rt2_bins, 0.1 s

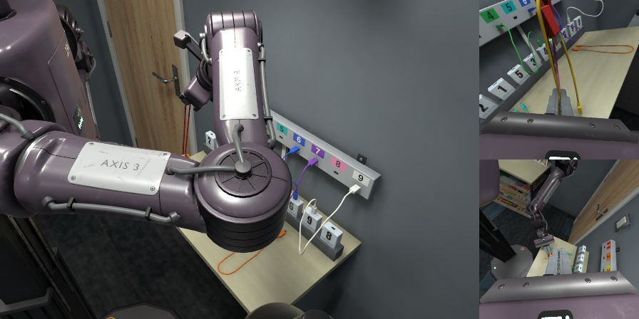R 341 104 417, -35 65 -68, 64 69 33, 2. L 308 195 79, 87 -25 -43, -44 -79 -42, 3. Base. Camera 280 -587 796, 20 75 -63, 97 -26 0

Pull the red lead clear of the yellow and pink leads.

0 128 128 128 128 128 128 255 128 128 128 128 128 128 254 128 128 128
